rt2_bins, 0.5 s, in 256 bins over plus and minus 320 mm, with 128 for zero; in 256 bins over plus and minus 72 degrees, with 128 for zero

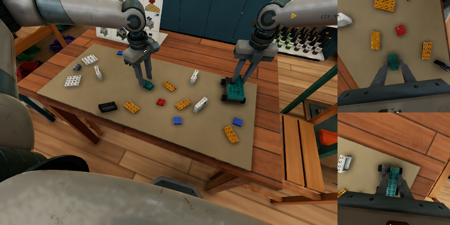R 652 -150 64, 1 0 -100, 11 -99 0, 30. L 551 249 53, 0 -1 -100, -95 31 0, 43. Base. Camera 121 20 515, 53 15 -84, 27 -96 0

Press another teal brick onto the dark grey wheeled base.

0 128 128 133 128 128 128 255 128 128 128 128 128 128 168 128 128 128
